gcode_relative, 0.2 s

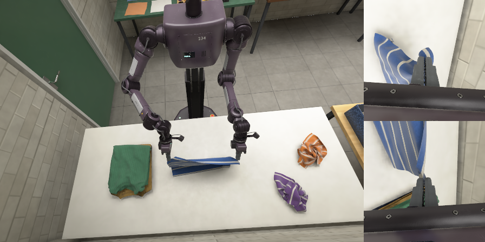R 599 -181 1037, 56 0 -83, 83 -1 56, 2. L 603 216 1018, 56 0 -83, 83 -1 56, 1. Base. Camera 855 -23 2014, -45 -7 -89, 1 100 -9

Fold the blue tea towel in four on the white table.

T1 G91 G1 X-19.1 Y0.4 Z-15.1 A0.1 B1.9 C0.1 S0.9
T2 G91 G1 X-19.1 Y-0.1 Z-14.9 A0.0 B1.9 C0.2 S0.0
